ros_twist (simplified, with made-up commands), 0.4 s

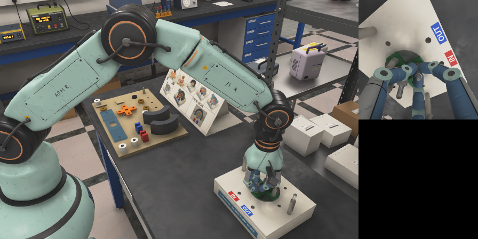R 399 -438 97, 0 0 -100, -20 98 0, 6, tips 0 -10 146, 10 5 146, -10 6 146. Base. Camera -112 -650 691, 58 58 -58, 70 -72 -3

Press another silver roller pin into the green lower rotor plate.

twist: {linear: {x: 0.000, y: 0.001, z: -0.035}, angular: {x: 0.00, y: 0.00, z: 0.00}}
gripper: {position: 0.019}
thumb: {thumb_x: 0.000, thumb_y: 0.018, thumb_z: -0.015}
index: {index_x: -0.017, index_y: -0.013, index_z: -0.021}
middle: {middle_x: 0.018, middle_y: -0.008, middle_z: -0.019}
cmd_vel: {linear: {x: 0.000, y: 0.000}, angular: {z: 0.000}}
